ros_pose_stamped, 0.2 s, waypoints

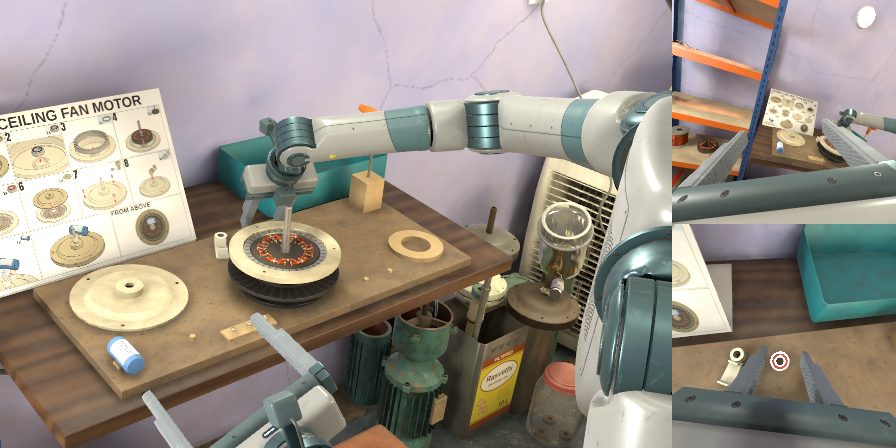R 728 -535 59, 34 -38 -86, -75 -67 0, 56. L 502 202 307, 77 -63 -8, -55 -72 43, 128. Base. Camera 190 914 920, 23 -85 -48, -95 -31 10
right_pose: {position: {x: 0.7278, y: -0.5346, z: 0.0595}, orientation: {x: 0.881, y: -0.394, z: 0.240, w: 0.106}}
right_gripper: {position: 0.0561}
left_pose: {position: {x: 0.5022, y: 0.2017, z: 0.3068}, orientation: {x: 0.729, y: -0.088, z: 0.573, w: 0.363}}
left_gripper: {position: 0.1280}
base: {forward: 0.0000, left: 0.0000, turn_left: 0.000}

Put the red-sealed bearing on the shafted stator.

right_pose: {position: {x: 0.7319, y: -0.5314, z: 0.0480}, orientation: {x: 0.881, y: -0.394, z: 0.240, w: 0.106}}
left_pose: {position: {x: 0.5023, y: 0.2018, z: 0.3067}, orientation: {x: 0.729, y: -0.088, z: 0.574, w: 0.364}}
